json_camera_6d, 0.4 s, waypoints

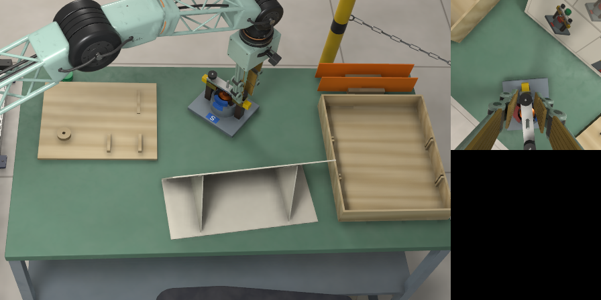R 54 -172 2041, -11 55 83, -74 51 -43, 37. Base. Camera 1740, 10 -54 -83
{"arm": {"position": [0.054, -0.172, 2.041], "rotation": [0.662, 0.662, -0.351, -0.741, 0.512, -0.434], "gripper": 0.037}, "base": [0.000, 0.000, 0.000]}

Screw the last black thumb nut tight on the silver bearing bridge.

{"arm": {"position": [0.054, -0.172, 2.041], "rotation": [0.654, 0.668, -0.356, -0.749, 0.504, -0.430], "gripper": 0.015}, "base": [0.000, 0.000, 0.000]}
